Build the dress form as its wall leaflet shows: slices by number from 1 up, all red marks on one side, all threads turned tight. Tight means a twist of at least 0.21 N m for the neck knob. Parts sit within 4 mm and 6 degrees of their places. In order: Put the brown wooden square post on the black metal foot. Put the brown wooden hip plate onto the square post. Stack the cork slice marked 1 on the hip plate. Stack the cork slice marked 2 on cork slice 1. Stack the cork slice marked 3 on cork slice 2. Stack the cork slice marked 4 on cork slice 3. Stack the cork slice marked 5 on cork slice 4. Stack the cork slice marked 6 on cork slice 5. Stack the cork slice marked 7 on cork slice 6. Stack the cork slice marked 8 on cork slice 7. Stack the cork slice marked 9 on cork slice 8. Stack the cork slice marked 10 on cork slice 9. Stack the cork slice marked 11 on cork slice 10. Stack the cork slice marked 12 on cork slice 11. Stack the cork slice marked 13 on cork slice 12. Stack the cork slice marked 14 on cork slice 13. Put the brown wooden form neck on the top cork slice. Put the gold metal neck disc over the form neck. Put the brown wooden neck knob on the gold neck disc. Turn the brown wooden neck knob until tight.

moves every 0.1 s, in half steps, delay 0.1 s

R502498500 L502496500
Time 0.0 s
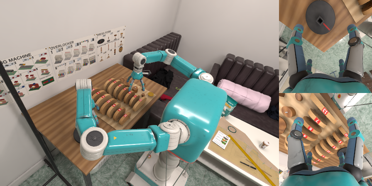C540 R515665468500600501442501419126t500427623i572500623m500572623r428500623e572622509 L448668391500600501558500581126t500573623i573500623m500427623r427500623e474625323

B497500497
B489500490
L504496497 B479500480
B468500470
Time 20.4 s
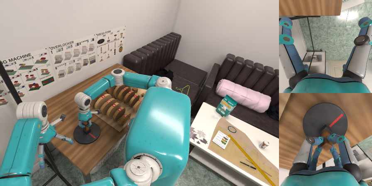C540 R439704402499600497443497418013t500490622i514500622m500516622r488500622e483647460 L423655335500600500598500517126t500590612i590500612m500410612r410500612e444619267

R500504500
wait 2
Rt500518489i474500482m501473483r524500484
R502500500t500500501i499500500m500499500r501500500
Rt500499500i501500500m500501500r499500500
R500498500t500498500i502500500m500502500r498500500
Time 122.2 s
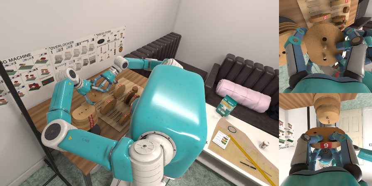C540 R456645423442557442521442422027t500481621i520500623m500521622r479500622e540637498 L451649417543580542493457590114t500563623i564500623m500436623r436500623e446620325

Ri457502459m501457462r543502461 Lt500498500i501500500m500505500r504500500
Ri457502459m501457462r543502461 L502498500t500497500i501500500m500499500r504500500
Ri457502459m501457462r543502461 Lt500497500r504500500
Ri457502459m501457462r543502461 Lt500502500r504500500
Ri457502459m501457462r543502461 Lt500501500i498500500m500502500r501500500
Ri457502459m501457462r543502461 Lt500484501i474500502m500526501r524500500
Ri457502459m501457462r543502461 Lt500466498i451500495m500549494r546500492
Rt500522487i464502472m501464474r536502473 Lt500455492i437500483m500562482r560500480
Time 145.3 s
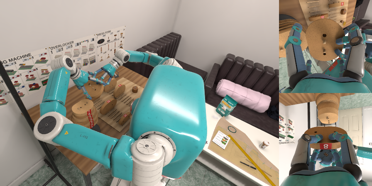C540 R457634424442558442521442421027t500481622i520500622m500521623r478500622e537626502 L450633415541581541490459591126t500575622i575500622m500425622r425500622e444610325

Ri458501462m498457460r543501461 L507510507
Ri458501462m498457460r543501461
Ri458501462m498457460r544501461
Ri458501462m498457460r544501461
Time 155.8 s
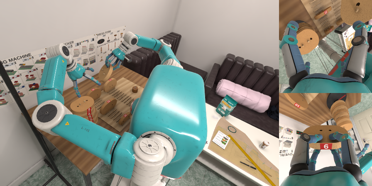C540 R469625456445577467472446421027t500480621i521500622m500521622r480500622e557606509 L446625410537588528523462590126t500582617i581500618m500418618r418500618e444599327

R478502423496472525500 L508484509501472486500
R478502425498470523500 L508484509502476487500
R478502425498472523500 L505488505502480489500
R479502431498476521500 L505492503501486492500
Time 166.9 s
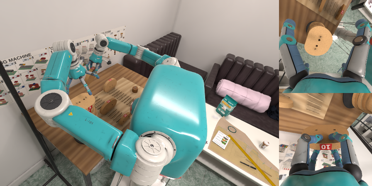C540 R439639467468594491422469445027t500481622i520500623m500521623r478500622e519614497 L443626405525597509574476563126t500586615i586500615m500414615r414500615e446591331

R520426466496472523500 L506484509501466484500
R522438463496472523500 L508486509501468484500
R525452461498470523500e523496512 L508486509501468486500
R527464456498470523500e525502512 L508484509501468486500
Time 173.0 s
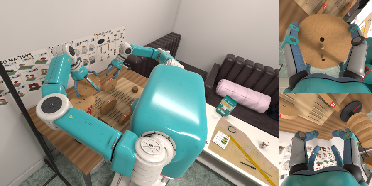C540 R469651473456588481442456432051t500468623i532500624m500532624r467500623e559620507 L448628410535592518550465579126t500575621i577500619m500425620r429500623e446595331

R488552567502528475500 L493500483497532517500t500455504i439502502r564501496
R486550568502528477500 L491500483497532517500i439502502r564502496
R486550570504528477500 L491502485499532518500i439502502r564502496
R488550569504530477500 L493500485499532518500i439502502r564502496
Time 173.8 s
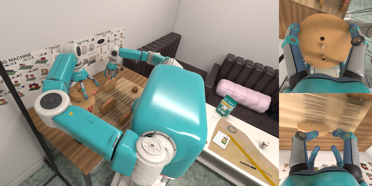C540 R463677507488599497406488468051t500468623i532500624m500532624r467500623e543626504 L443630403512599503591488540126t500575621i577500619m500425621r429500623e446591330

R489538553503520483500 L493514483499528516500i439502502r563502496
R493530542502516487500 L494524487499524514500i439502502r563502497
R498516525503510493500 L498536490498516509500i440503502r563502497
L501540494499508504500i440503502r563503497
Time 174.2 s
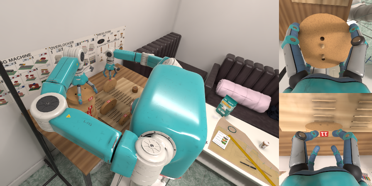C540 R461685518500600499402500481051t500468623i532500624m500532624r467500623e532627499 L440635400501600501598499522126t500575621i577500620m500425621r428500623e444591327

L502526498500504502500i440503502r563503497
Li440503502r563503497
R502498500 Lt500454504i440503502m500566498r563503497
Li440503502r563503497
R502500500 L502496498500500498500i440503502r563503497
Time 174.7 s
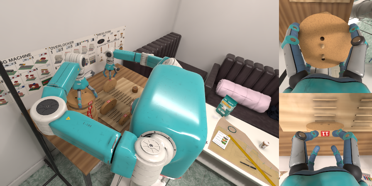C540 R461686518500600500402500482051t500468623i532500624m500532624r467500623e531628499 L440640399500600500598500519126t500575621i577500619m500425621r428500623e444594326

R504518497 L502498498501500492500i440503502r563503496
R506536497 L504500497502498487500i440503503r563503497
R504544499 L504504499i440503503r563503497
R504542499500502500500 L502506500500500498500i440504503r563503497
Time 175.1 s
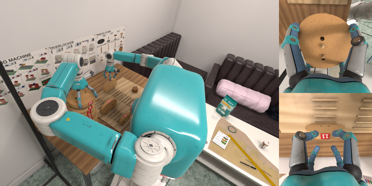C540 R461690518500600500402500482051t500468623i532500624m500532624r467500623e531630498 L441641399505600501598495519126t500575621i577500620m500425621r428500623e444596326

R504536497 L502508500i441504503r563504497
R502526500 L502508500i441504503r563504497
R500512500 L502508500i441504503r563504497
L502508500i441504503r563504497
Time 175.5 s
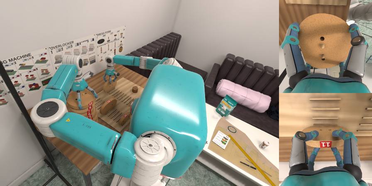C540 R462698518500600500402500483051t500468623i532500624m500532624r467500623e530633496 L440643399506600501598494519126t500575621i577500619m500425621r428500623e444597326

L502508502i441504503m500567498r563504497
R502496500 L502506502i441504503r563504497
L502502498i441504503r563504497
Li441504503r563504497
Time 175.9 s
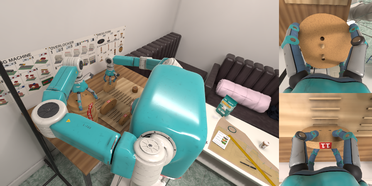C540 R462699518500600500402500483051t500468623i532500624m500532624r467500623e529633496 L440645399506600501598494519126t500575621i577500619m500425621r428500623e444598326

L504500497i441504503r563504497
Lt500453504i441504503r563504497
Li441504503r563504497
Li441504503r563504497
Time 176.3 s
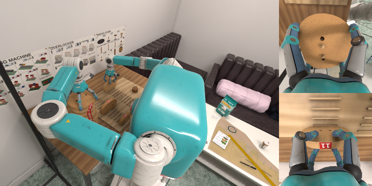C540 R462699518500600500402500483051t500468623i532500624m500532624r467500623e529633496 L441645399506600501598494519126t500575621i577500619m500425621r428500623e444598326

Rt500504500i495500499m500495499r504500500 Lt500464506i456503507m500551504r548503503
Rt500505500i494500499m500494499r505500500 L502498500t500488504i485501506m500517506r516501505
Rt500505500i494500500m500494500r505500500 L502496500t500501500i501500500m500499500r499500500
Rt500505500i495500500m500495500r505500500 L502494500t500502500i502500499m500498500r499500500
Rt500505500i495500500m500495500r505500500 Lt500503500i502500498m500498500r498500500
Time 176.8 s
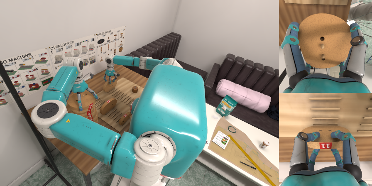C540 R462699518500600500402500483042t500472623i527500623m500527623r471500623e529633496 L441645399506600501598494519126t500576621i579500619m500423620r426500622e444598326

Rt500505500i495500500m500495500r505500500 L502492500t500503499i503500498m500498500r498500499
Rt500505500i495500500m500495500r505500500 L502490500t500510493i514500491m500490494r489500493
Rt500500499i500500499m500500499r503500500 L502488498t500507494i513500492m500492494r490500493
Rt500513494i480500490m500480490r520500491 L502484498t500504496i507500495m500496496r493500495
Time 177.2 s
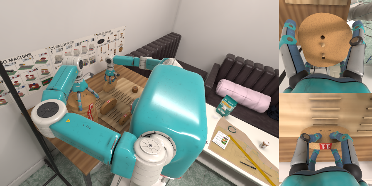C540 R462699518500600500402500483033t500477624i523500624m500523624r476500624e530633496 L441644399506600501598494519126t500584617i588500614m500416617r419500619e444597326

R502498500t500526484i464500475m500463474r536500475 L502480500i499500500
Rt500533475i456500461m500456461r543500461 L502478500t500499500i495500503
Rt500532476i457500462m500457462r542500463 L502484498i494500504m500500501
Rt500531477
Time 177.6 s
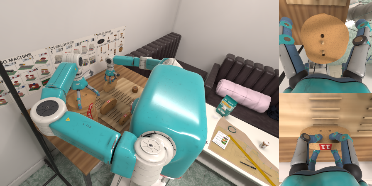C540 R462699518500600500402500483027t500481621i521500622m500521622r479500622e530634496 L441640399506600501598494519126t500586615i589500612m500415615r415500615e444595326

Rt500530479i458500463m500458463 L502496500i497500502
Lm500501500
L502498500i499500501
R502492500
R502486500e502498498 Le500504500
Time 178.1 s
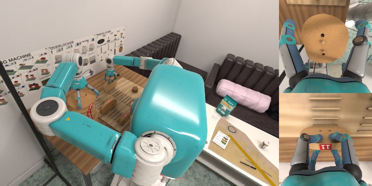C540 R462699518500600500402500483027t500481621i521500622m500521622r479500622e530634496 L441640399506600501598494519126t500585615i586500615m500415616r415500615e444595326

R502478500e501492496 Le500498500
R502474498e499484494 L502498500e500492500
R502468498e499478494 L504500499e500488498
R502464500e499474496 Le500486498
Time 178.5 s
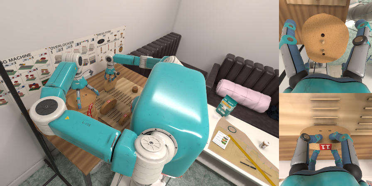C540 R462695518500600500402500483027t500481621i521500622m500521622r479500622e530631495 L440640399506600501598494519126t500585615i585500616m500415615r415500615e444594326

R502460500e499472496 Le500484498
R502460500e499470496 Le502484498
R502458500e499468496 Le502484500
R502456500e499466496 Le502484500
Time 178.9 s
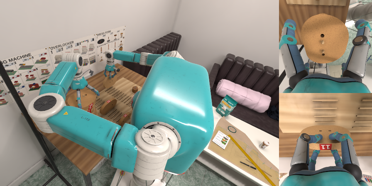C540 R462686518500600500402500483027t500481621i521500622m500521622r479500622e530625495 L441640399506600501598494519126t500585615i585500616m500415615r415500615e444591326

R502458498e499466496 Le502482500
R502462498e499468496 Le502482500
R502466500e499474496 Le502486500
R502470500e499480496 Le502488500
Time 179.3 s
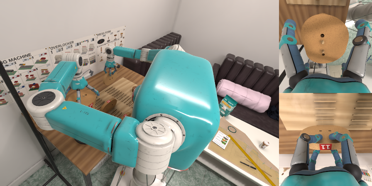C540 R462678518500600500402500483027t500481621i521500622m500521622r479500622e530618494 L441640399506600501598494519126t500585615i585500616m500415615r415500615e444587326

R502476500e499484496 L502496500e502490500
R502484500e499490496 Le502494500
R502490500e499498496
hold
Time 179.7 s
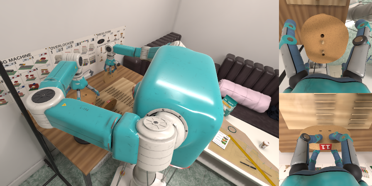C540 R462674518500600500401500483027t500481621i521500622m500521622r479500622e529614493 L441640399506600501598494519126t500585615i585500616m500415615r415500615e445585326

hold
R502472498 L502474498
R501446496500498502500 L502450500
R501424484499490508500 L502428502500496498500
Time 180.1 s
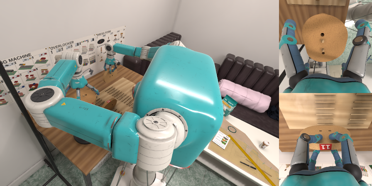C540 R462671518500600500402500483027t500481621i521500622m500521622r479500622e530614493 L440637399506600501598494519126t500585615i585500616m500415615r415500615e444584326

R503412471498484513500i457501462m501457462r542501462 L504418501499492496500
R503410461497478519500 L505432505501482492500
R503414451498472523500 L506454509502472487500
R502414447498470523500 L506472513501468486500
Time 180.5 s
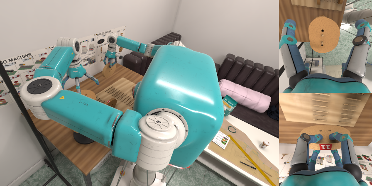C540 R461653511488599498406488469027t500481621i521500622m500521622r479500622e537610498 L441623400511599502595489530126t500585615i585500616m500415615r415500615e444576327

R501414449496470523500 L506484513499468484500
R501416451496470523500 L508488511499468484500
R503416451496470525500 L508488511501468486500
R502420447496472525500 L506488509501468486500
